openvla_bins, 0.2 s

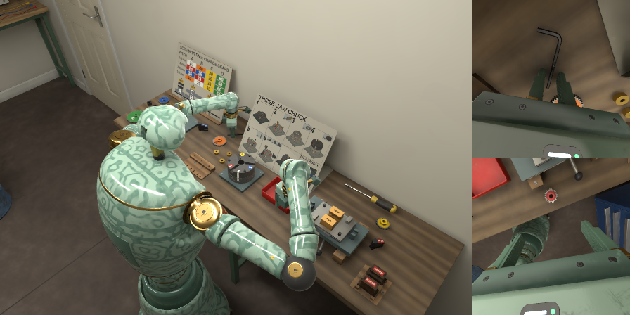R 183 193 1213, 3 71 70, 61 55 -58, 104. L -18 -123 1823, 4 71 71, 0 71 -71, 22. Base. Camera 1212, -3 -71 -71

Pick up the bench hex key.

128 128 128 128 128 128 242 128 128 128 128 128 128 0 128 128 128
